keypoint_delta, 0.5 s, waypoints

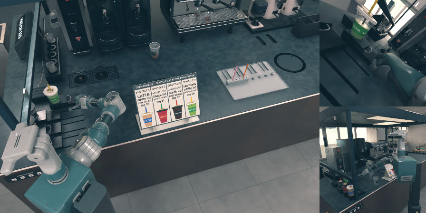R -566 1396 1175, -14 97 19, -54 -24 81, 0, tips 33 78 95, 29 110 122, 5 40 64, -10 37 59, -22 38 55. Base. Camera 1438, 0 77 64, 100 0 0

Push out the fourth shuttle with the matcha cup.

R464516541499501501499501501t500501500i500500500m500499500r500500501l500500500
